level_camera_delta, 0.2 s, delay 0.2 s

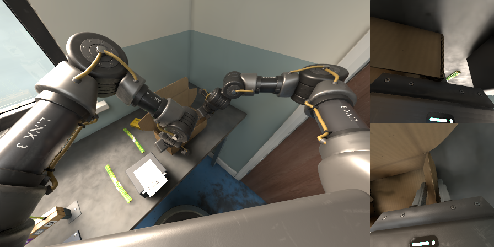R 63 508 487, -39 86 33, 71 6 70, 28. L -104 533 319, -32 89 33, -72 -1 -69, 9. Base. Head -9 49. Camera 553, 0 76 65, 100 0 0

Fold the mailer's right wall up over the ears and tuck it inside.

R506511506504501495483 L501509500502501503495 B500500500
